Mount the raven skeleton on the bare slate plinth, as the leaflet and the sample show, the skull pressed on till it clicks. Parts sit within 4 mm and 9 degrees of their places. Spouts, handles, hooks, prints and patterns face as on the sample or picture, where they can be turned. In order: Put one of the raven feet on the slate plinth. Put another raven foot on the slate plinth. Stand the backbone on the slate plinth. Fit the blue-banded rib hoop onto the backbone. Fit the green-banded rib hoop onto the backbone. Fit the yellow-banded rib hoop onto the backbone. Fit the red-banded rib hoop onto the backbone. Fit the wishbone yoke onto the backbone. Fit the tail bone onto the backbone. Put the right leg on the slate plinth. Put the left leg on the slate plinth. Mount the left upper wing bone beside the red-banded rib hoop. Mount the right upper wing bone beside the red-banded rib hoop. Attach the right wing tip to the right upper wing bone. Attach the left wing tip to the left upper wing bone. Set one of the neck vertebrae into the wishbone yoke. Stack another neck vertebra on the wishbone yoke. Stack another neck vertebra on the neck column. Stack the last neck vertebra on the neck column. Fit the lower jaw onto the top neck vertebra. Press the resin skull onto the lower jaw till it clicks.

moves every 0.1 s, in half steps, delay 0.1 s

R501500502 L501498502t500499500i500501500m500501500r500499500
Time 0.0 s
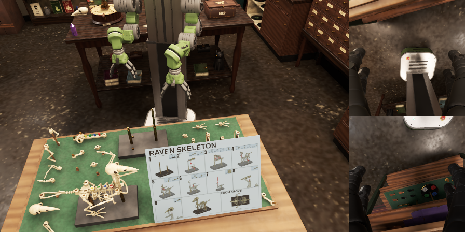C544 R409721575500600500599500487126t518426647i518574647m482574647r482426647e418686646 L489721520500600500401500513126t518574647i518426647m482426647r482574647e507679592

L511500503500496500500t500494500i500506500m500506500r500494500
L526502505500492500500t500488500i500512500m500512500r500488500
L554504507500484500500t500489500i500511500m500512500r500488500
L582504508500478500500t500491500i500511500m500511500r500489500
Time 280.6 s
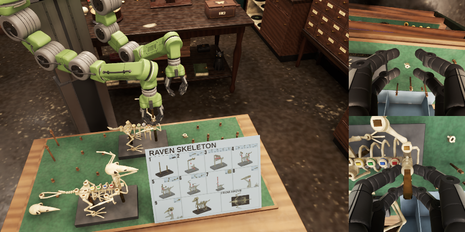C544 R465699449501600495599500514013t519487646i518516647m482505645r482495645e393646482 L491702503504598480598500520023t518520647i518480646m482481646r482519646e429673554

Rt500506498i500492497m500493497r500507497 L499504494500496500500
Rt500499500i500501500m500501500r500499500 L502512485501490502500i500499500
Rt500499500i500501500m500501500r500499500 L507520470502482503500
Rt500498500i500501500m500501500r500499500 L508532460505474504500
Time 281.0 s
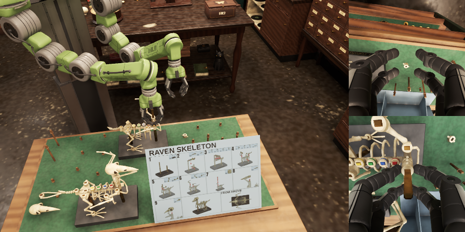C544 R465699449501600495599500514017t519485647i518518647m482507646r482493646e393648481 L491704501504598481597500524025t518521647i518480647m482479646r482521646e430674553

Rt500498500i500501500m500502500r500498500 L511538453506468506500
Rt500494500i500505500m500507500r500493500 L512540448505466504500
Rt500494499i500506499m500512500r500488500 L514542447505466504500
Rt500497500i500504500m500511501r500489501 L514542447505464504500
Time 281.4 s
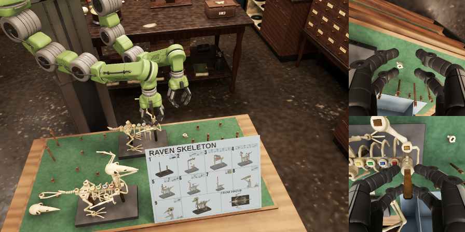C544 R465699449501600495599500514024t519481647i518521647m482511646r482489646e393648481 L495713491504599486589503545025t518521647i518479647m482479646r482521646e435676547

Ri500500499r500492501 L514542447504464502500
Ri500498500 L514542447504464502500
Rm500502500 L514542447504464502500
R496496500 L514542447504464502500
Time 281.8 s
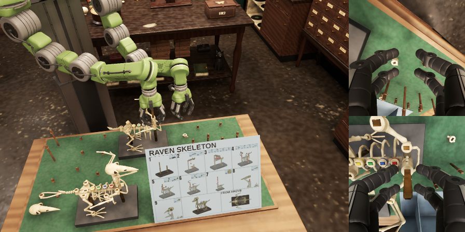C544 R465699449501600495599500514027t519479647i518522646m482520647r482480646e393648482 L498722480504600491575503566025t518521647i518479647m482479646r482521646e440676539

R496484500 L514544447503466501500
R496468500 L512542448503466501500
R498442501 L512540450503466501500
R497422502 L512534455503470501500
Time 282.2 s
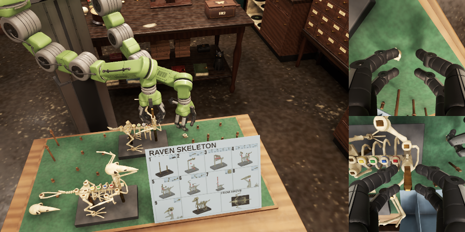C544 R465695449501600495599500514026t519479647i518521646m482521646r482480647e393647481 L502731469504600495557502582025t518521647i518479647m482479646r482521646e445673530

R494416501 L508526467502478499500
R487430501t500501500 L503516479502484499500
R466456502i500499500m500499500r500501500e481476500 L499508491e508488486
R443482502 Le504500495
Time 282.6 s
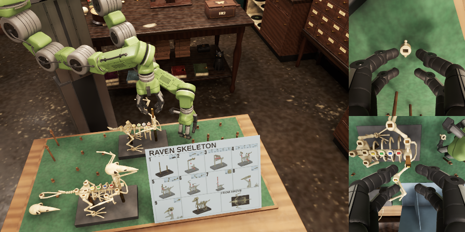C544 R464680449501600495599499515026t519479647i518521646m482521646r482480647e394638481 L504736463504600498544500590025t518521647i518479647m482479646r482521646e449667522

R417508502
R402522504 L497496502499500498500
R395536506
R399544504
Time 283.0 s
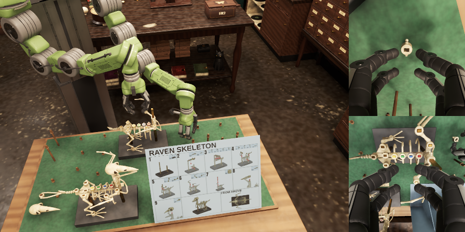C544 R447682449502600495599499514025t519480647i518520646m482520646r482480646e382643484 L504736463505600498543500590025t518521647i518479647m482479646r482521646e449667522

R404546505
R416542505
R435532505
R454522502
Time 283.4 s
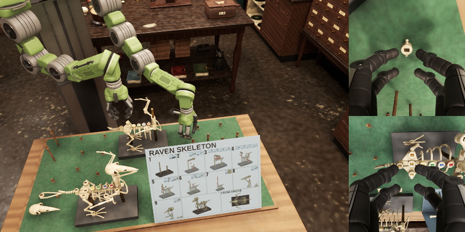C544 R430690450502600495599499515024t519480647i518520646m482520646r482480646e366653488 L504736463505600498543500590025t518521647i518479647m482479646r482521646e449667522

R476512503
hold
R498500501
hold
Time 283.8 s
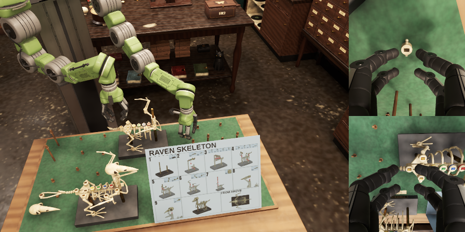C544 R426692450501600495599500514024t519480647i518520646m482520646r482480646e361655490 L504736463505600498543500590025t518521647i518479647m482479646r482521646e449667522

hold
hold
L494496501
hold
hold
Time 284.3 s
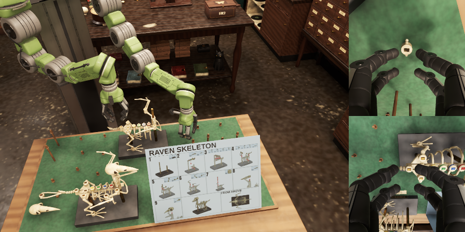C544 R426692450501600495599500514024t519480647i518520646m482520646r482480646e362655490 L504736463505600498543500590025t518521647i518479647m482479646r482521646e449667522

hold
L497508502
L498518504
L498522504
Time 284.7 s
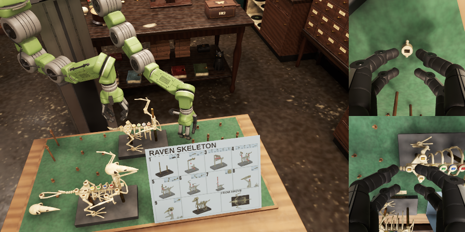C544 R426693450501600495599500514024t519480647i518520646m482520646r482480646e362655490 L504738463505600498543500590025t518521647i518479647m482479646r482521646e449668522

L498518501500498500500
L498512501
hold
hold
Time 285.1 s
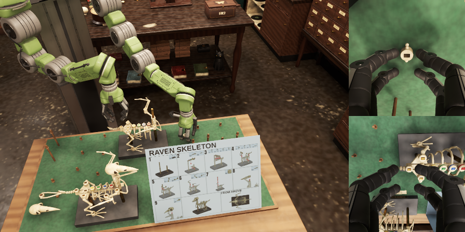C544 R426692450501600495599500514024t519480647i518520646m482520646r482480646e362655490 L504741463504600498543500590025t518521647i518480646m482479646r482521646e450667521

Lt500497500i500502500m500502500r500498500
Lt500495500i500504500m500504500r500496500
L497500502
Lt500495500i500505500m500504500r500496500
Lt500494499i500504500m500504500r500496500
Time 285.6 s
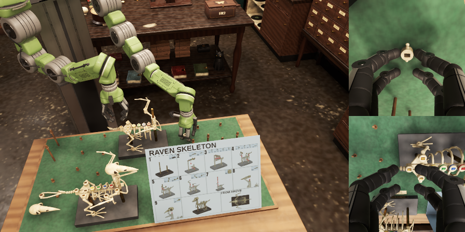C544 R426692450501600495599500514024t519480647i518520646m482520646r482480646e362655490 L504741463505600498543500590019t518518647i518483646m482482646r482518646e450667521

Li500505500m500504500r500496500
Lt500499499i500499500m500504500r500496500
Lm500504500r500496500
Lm500504500r500496500
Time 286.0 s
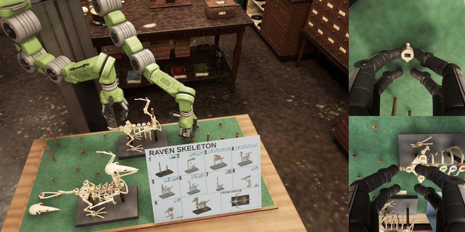C544 R426692450501600495599500514024t519480647i518520646m482520646r482480646e362655490 L504741463505600498543500590017t518517647i518484647m482487646r482513646e450667521

Lm500504500r500496500
Lm500504500r500496500
Lm500504500r500496500
Lm500504500r500495500
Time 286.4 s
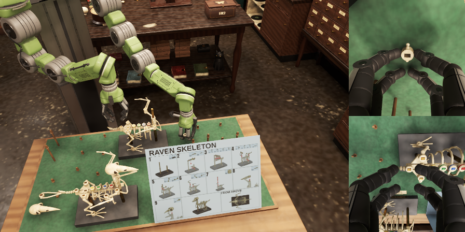C544 R426692450501600495599500514024t519480647i518520646m482520646r482480646e362655490 L504741463505600498543500590017t518517647i518484646m482491646r482509646e450667521

Li500501500m500501500r500499500
Lt500492497i500511496m500510495r500490495
Lt500484493i500522490m500520488r500480488
L497498502t500480491i500528486m500526484r500474484
L497490502
L498482501
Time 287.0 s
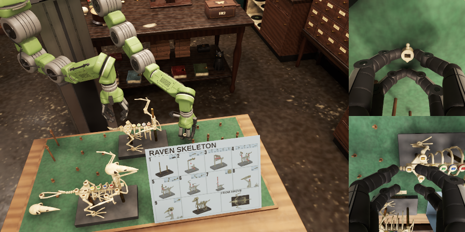C544 R426692450501600495599500514024t519480647i518520646m482520646r482480646e362655490 L504741463504600498543500590014t518515646i518486646m482495645r482505645e450667521

L497470499500502500500
L494460499500506500500
L483440496500514500500
L473422491500524500500
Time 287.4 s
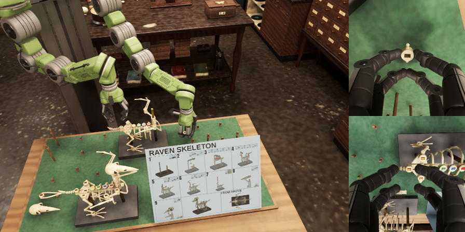C544 R426692450501600495599500514024t519480647i518520646m482520646r482480646e362655490 L503736463504600498544500590013t518515646i518486646m482495645r482505645e449667522

L466408486500534500500
L460400485501538502500
L460398485501538502500
L462396484501538502500
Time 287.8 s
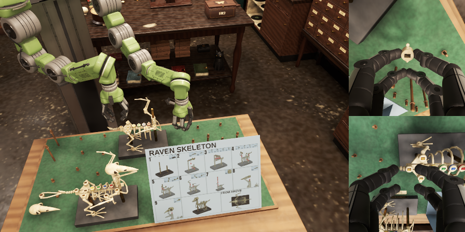C544 R426692450501600495599500514024t519480647i518520646m482520646r482480646e362655490 L497719460504600497562500579013t518515646i518486646m482495645r482505645e446666522

L462398484503540501500
L459398483503540501500
L454402483501540502500
L451406481500538500500
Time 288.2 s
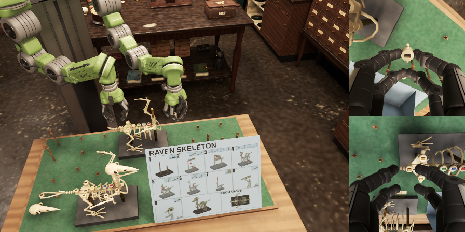C544 R426693450501600495599500514024t519480647i518520646m482520646r482480646e362655490 L490699457503600496581500559013t518515646i518486646m482495645r482505645e444659519

L441416480500538500500
L428432479500538500500
L418446478500538500500
L416456479500536500500
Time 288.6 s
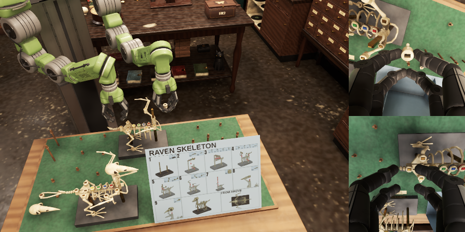C544 R426692450501600495599500514024t519480647i518520646m482520646r482480646e362655490 L478682452502600495594500535013t518515646i518486646m482495645r482505645e440649516

L431470484501528502500
L450486488501518502500
L472506494500510500500
L487520498
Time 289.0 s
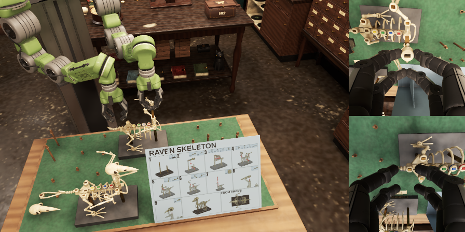C544 R425692450501600495599500514024t519480647i518520646m482520646r482480646e362655490 L464676448501600495599500516013t518515646i518486646m482495645r482505645e433643515

hold
L500506504
hold
hold
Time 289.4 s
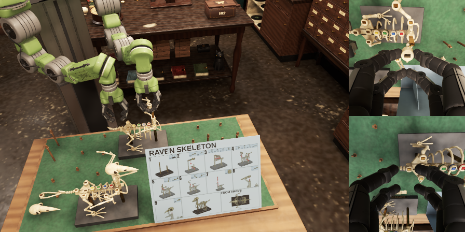C544 R426693450501600495599500514024t519480647i518520646m482520646r482480646e362655490 L463679447501600495599500514013t518515646i518486646m482495645r482505645e432646515

L500502504
L505506509
L506508510
L506508510e505500504
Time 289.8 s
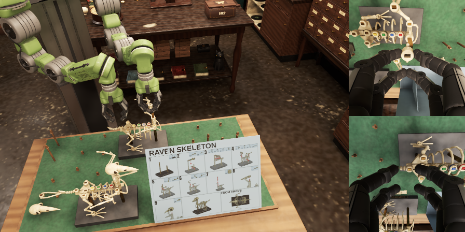C544 R425692450501600495599500514024t519480647i518520646m482520646r482480646e362655490 L464680448501600495599500514013t518515646i518486646m482495645r482505645e433647516

L504510507501500502500e504500502
L500514504e503502501
L498518504e501508502
L497518502e499510503
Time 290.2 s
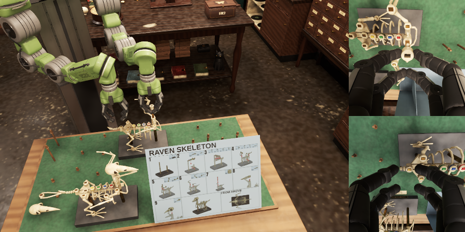C544 R426693450501600495599500514024t519480647i518520646m482520646r482480646e362655490 L465682449500600496599500514013t518515646i518486646m482495645r482505645e433647517

L498528501e499516503
L498538501
L497544502
L498542504
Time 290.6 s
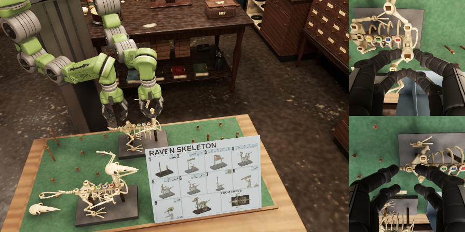C544 R426692450501600495599500514024t519480647i518520646m482520646r482480646e362655490 L465689449500600496599500514013t518515646i518486645m482495645r482505645e433650518

L498534504
L498522501
L498510501
hold
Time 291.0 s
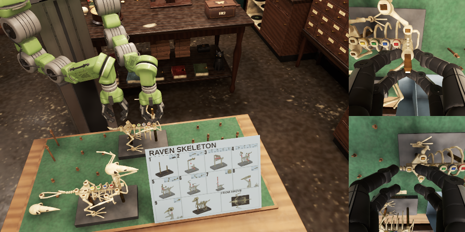C544 R426692450501600495599500514024t519480647i518520646m482520646r482480646e362655490 L465695449500600496599500514013t518515646i518486645m482495645r482505645e432655518

hold
hold
Lt500485494i500520491m500519490r500481490
Lt500495498i500507497m500507497r500493497
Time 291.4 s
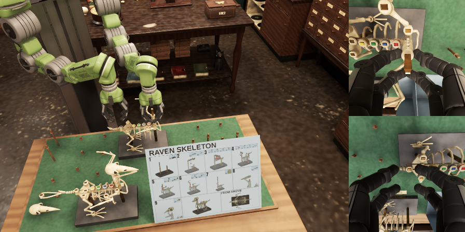C544 R426692450501600495599500514024t519480647i518520646m482520646r482480646e362655490 L465695449500600495599500514013t518515646i518486646m482495645r482505645e432656518

Lt500501500i500499500m500499500r500501500
Lt500501500i500499500m500499500r500501500
Lt500502500i500499500m500499500r500501500
Lt500502500i500498500m500498500r500502500
Lt500505500i500495500m500493500r500507500
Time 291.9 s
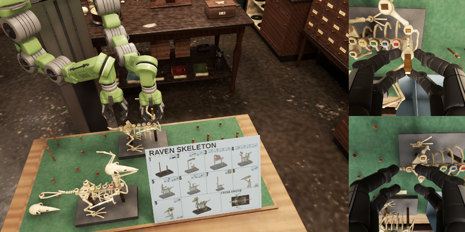C544 R426692450501600495599500514024t519480647i518520646m482520646r482480646e362655490 L465695449500600495599500514019t518518646i518483646m482492646r482507646e432656518

Lt500505500i500495500m500488500r500512500
Lt500503501m500489501r500511501
Lt500499500i500499501r500508501
L498496504
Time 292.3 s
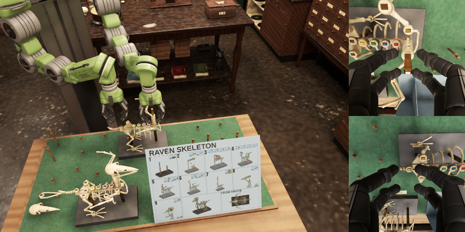C544 R426692450501600495599500514024t519480647i518520646m482520646r482480646e362655490 L465695449500600495599500514028t518523647i518479646m482482646r482518646e432656518

L498482504m500498500
L498462501m500499500
L498434501
L500416504499498498500
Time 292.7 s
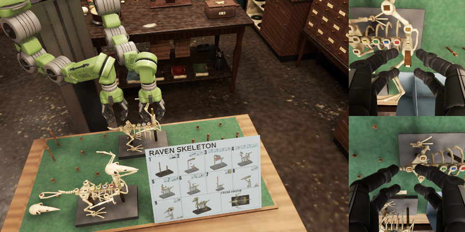C544 R426692450501600495599500514024t519480647i518520646m482520646r482480646e362655490 L465691449500600495599500514026t518521646i518479647m482479646r482520647e432654518

L509424511498494497500
L523448521498490497500
L542488538494482494500
L559520550492476491500
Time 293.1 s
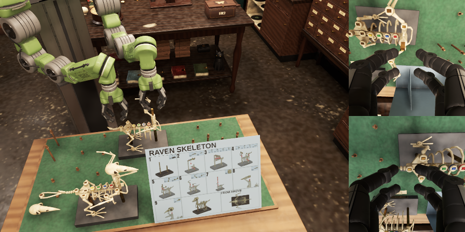C544 R425692450501600495599500514024t519480647i518520646m482520646r482480646e362655490 L468677452503600494598498519026t518521646i518479647m482479646r482520647e433645519

L571542562488470488500
L578546565487468487500
L582550567485466488500
L582550567485466488500
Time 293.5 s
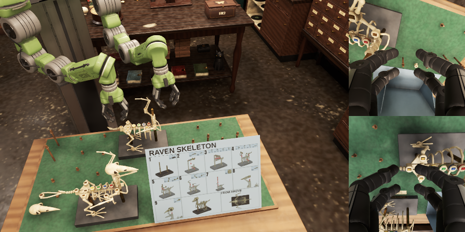C544 R426692450501600495599500514024t519480647i518520646m482520646r482480646e362655490 L483686464513598487592493539026t518521646i518479647m482479646r482520647e435657527

L580550568483466487500
L579548567481466488500
L579548567481466488500
L579548567482468490500
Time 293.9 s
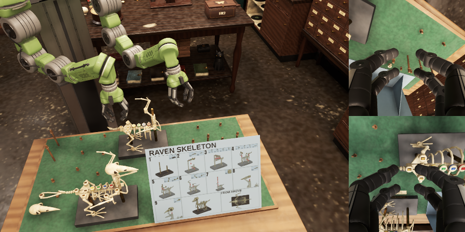C544 R426692450501600495599500514024t519480647i518520646m482520646r482480646e362655490 L501696477524595479579493561026t518521646i518479647m482479646r482521647e437670538

L577546563480470491500
L571542557481472493500
L553532545484478493500
L535520530490486495500
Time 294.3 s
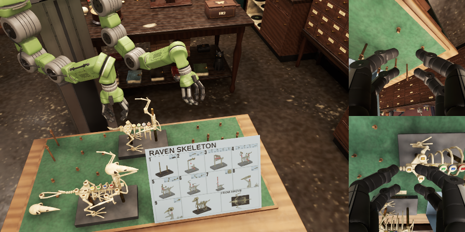C544 R426692450501600495599500514024t519480647i518520646m482520646r482480646e362655490 L516705489534590473564499577026t518521646i518479647m482479646r482521647e437678547

L515510517
L503500505499498498500
Le490474506
hold
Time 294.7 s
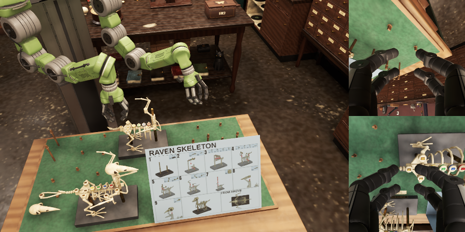C544 R426692450501600495599500514024t519480647i518520646m482520646r482480646e362655490 L520707492537589472561500579026t518521646i518479647m482479646r482521647e437680549

hold
hold
B500500499
B502504492
B506512480
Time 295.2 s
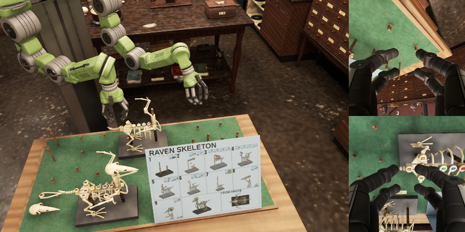C544 R426692450501600495599500514024t519480647i518520646m482520646r482480646e362655490 L520707492537589472561500579026t518521646i518479647m482479646r482521647e436679549

B510522464
B514530450
B518537438
B522542430
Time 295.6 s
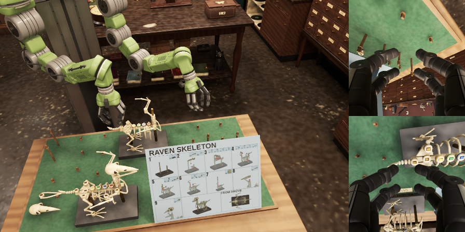C544 R423692445501600495600500503024t519480647i518520646m482520646r482480646e364655491 L521707476534588468569500572026t518521646i518479647m482479646r482521647e444679544

B524545425
B524546423
L496498500 B523544423
B522541428
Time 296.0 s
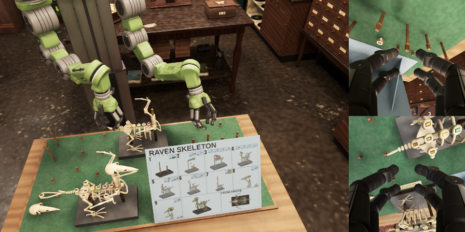C544 R420693436499600495598500482024t519480647i518520646m482520646r482480646e371655493 L523708446525589461583500556026t518521646i518479647m482479646r482521647e460679529

B519537436
B516531447
R495498503 B511524460
B507515475
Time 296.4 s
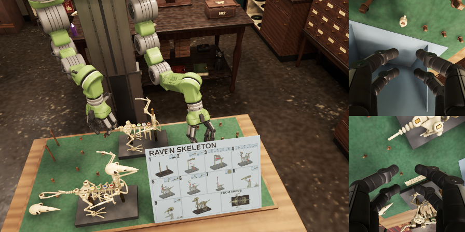C544 R415693429498600496594500465024t519480647i518520646m482520646r482480646e376655495 L517708421518589458591500540026t518521646i518479647m482479646r482521647e471679513

hold
hold
hold
hold
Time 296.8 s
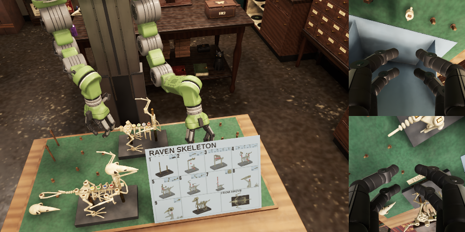C544 R413692429498600496593500463024t519480647i518520646m482520646r482480646e378655495 L516707417517589457593500538026t518521646i518479647m482479646r482521647e473680509

hold
hold
hold
hold
